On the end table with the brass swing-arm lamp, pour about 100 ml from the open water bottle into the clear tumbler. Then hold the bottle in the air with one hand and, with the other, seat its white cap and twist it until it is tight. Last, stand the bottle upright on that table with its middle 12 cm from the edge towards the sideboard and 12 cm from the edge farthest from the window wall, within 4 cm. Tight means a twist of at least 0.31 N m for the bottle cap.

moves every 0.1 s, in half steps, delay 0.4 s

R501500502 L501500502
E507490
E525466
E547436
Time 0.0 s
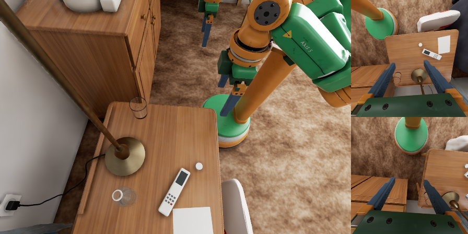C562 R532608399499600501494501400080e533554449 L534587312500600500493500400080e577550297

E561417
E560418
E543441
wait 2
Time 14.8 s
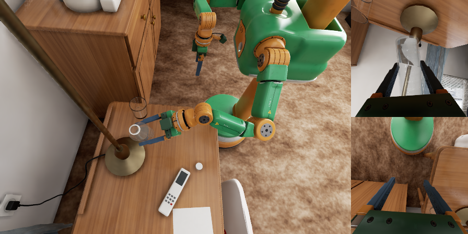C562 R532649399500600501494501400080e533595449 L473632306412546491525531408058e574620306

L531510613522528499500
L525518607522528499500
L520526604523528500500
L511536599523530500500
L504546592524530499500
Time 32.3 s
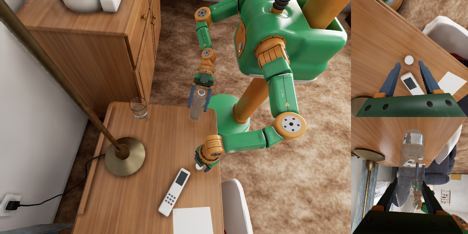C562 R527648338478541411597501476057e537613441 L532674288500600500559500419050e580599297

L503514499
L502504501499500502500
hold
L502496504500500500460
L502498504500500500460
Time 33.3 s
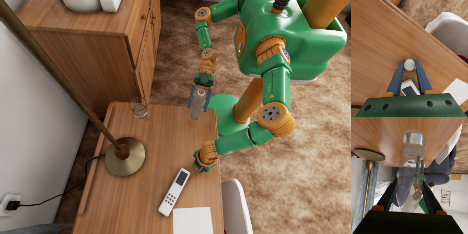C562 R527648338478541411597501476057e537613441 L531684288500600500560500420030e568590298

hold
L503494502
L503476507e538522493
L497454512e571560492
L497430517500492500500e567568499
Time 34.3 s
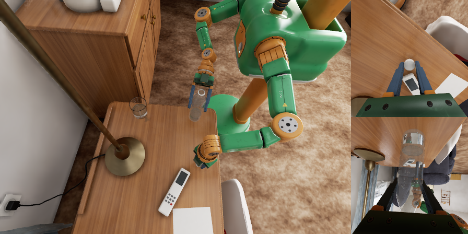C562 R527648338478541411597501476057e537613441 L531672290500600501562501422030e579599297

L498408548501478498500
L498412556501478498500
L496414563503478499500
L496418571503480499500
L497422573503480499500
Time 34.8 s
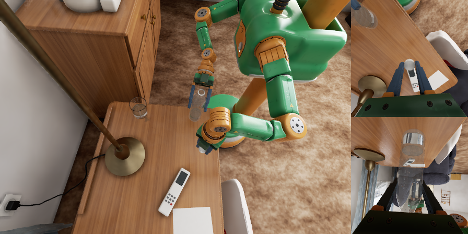C562 R527648338478541411597501476057e537613441 L531646298499600500577500437030e581600297

L497426573503480499500
L496440578502476501500
L496456585503474502500
L497476588504472500500e468452520
L498494586504472500500e466460524
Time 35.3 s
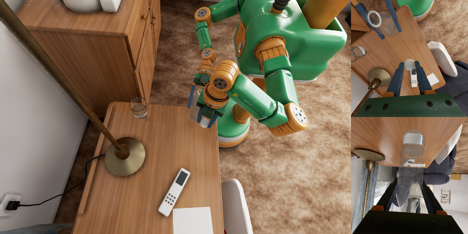C562 R527648338478541411597501476057e537613441 L530625315500600499588499452030e573588297

L499506573503476499500e473468521
L498508556503482499500e478478517
L502504532504488500500
L503502514
hold
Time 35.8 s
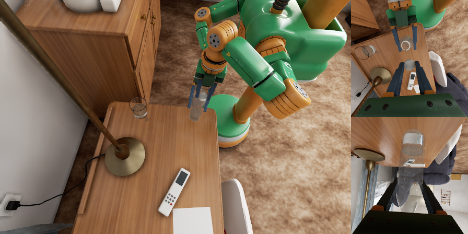C562 R527648338478541411597501476057e537613441 L529617336500600498597500475030e565572302

hold
hold
hold
hold
hold
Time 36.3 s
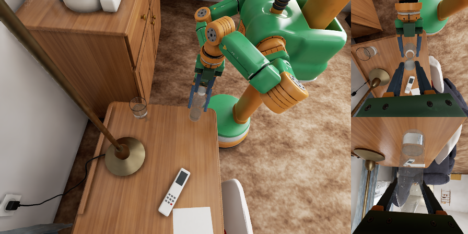C562 R527648338478541411597501476057e537613441 L528618341500600500598500482030e562569304

hold
hold
hold
hold
L502500504
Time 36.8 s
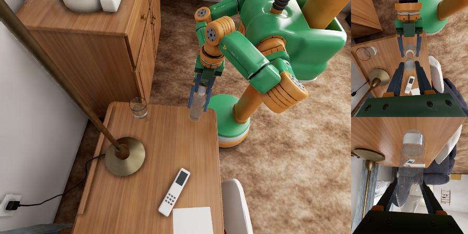C562 R527648338478541411597501476057e537613441 L528618341500600500598500482030e562569305

L504502509
L506502513
L506502513
L506502513
L505502510
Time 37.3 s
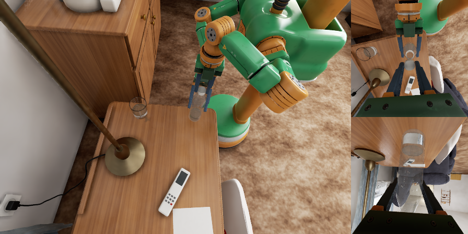C562 R527648338478541411597501476057e537613441 L528618342500600500598500482030e562569305

L505502510
L506502513
L505504510
L503506507
L501506503
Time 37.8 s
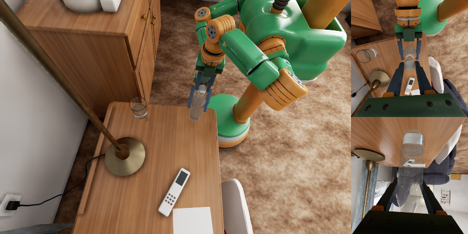C562 R527648338478541411597501476057e537613441 L530619345500600500598500482030e561568306

L502506501
L502506501
L502506501
L502508501
L503508502
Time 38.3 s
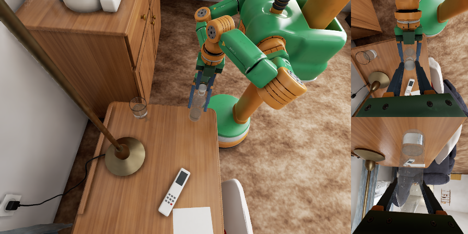C562 R527648338478541411597501476057e537613441 L530621346500600500598500482030e560568306

L503508502
L502508501
L502510501
L501510503
R502498501500500500497 L502498501
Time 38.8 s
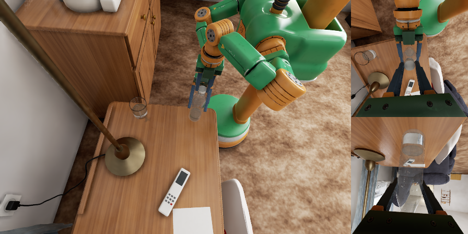C562 R527648338478541411597501476057e537613441 L530623346500600500598500482030e560569306

hold
hold
L501498503
hold
hold
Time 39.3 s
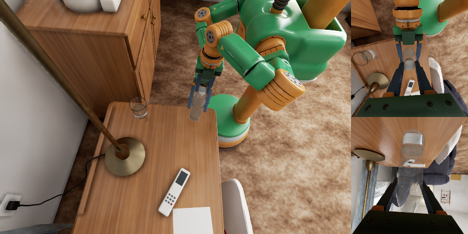C562 R527648338478541412597501476057e537613441 L530624346500600499598500482030e560569306

L502500501501514503500
L502500501501536503500
L502500501500562500500
L501502503500588500500
L501502503502604501500
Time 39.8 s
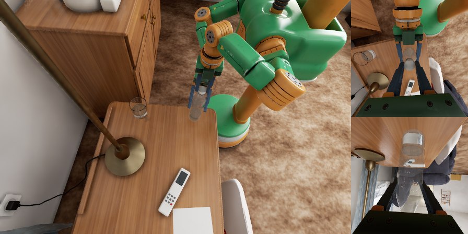C562 R527648339478541412597501476057e537613441 L530624346500600500598500481030e560569306

L503502502502610501500
L503502502502612501500
L502500501502612501500
R502496501 L502500501502610501500
L501502503503610499500
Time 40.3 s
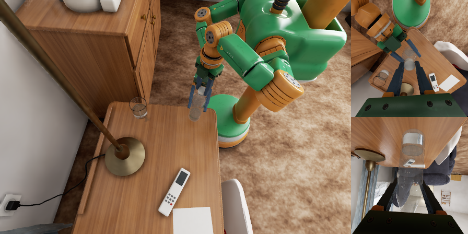C562 R527648339477541412597502476057e537613441 L530624346500600499560499420030e560569306

L502502504503610499500
L502502504503612499500
L503500502503612499500
L502500501503610499500
L502502501503610499500
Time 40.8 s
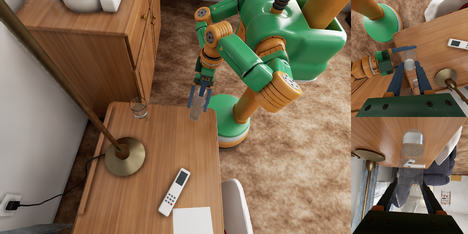C562 R527648339477542412597502476057e537613441 L530624346501600499463499407030e559570305

L503502502503612499500
L503500502501612498500
L502500504501610498500
L502502504501610498500
L503502502501610498500
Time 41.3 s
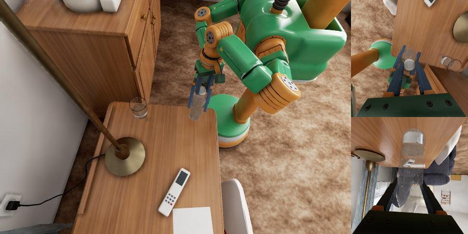C562 R527648339478542412597501476057e537613441 L530624346500600499401500483030e559571305

L503500502499604497500
L503500502499592497500
L502502504499576497500
L502502501499562497500
L502502501498548499500
